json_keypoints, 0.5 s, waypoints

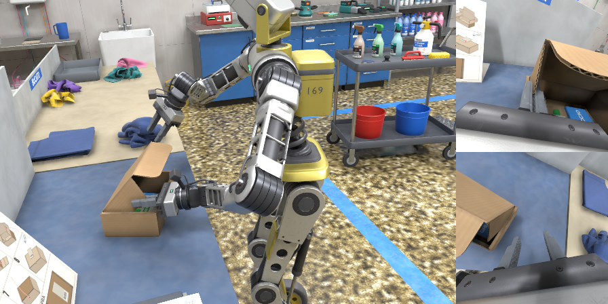R 438 -73 190, 59 -1 -81, 53 -75 40, 46. L 449 236 110, 99 -6 -10, -6 -100 0, 2. Base. Camera 164 1201 703, 2 -91 -42, -100 0 -5
{"right": {"points": [367.3, -71.4, 286.6, 420.3, -48.1, 176.4, 455.6, -97.8, 202.8]}, "left": {"points": [329.7, 243.1, 121.8, 448.2, 224.9, 109.7, 449.5, 246.9, 109.8]}, "base": [0.0, 0.0, 0.000]}

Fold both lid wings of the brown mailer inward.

{"right": {"points": [406.4, 55.2, 353.3, 378.0, 68.5, 228.7, 465.9, 44.0, 240.0]}, "left": {"points": [330.3, 243.0, 121.6, 448.8, 225.9, 109.0, 450.1, 245.9, 109.0]}}
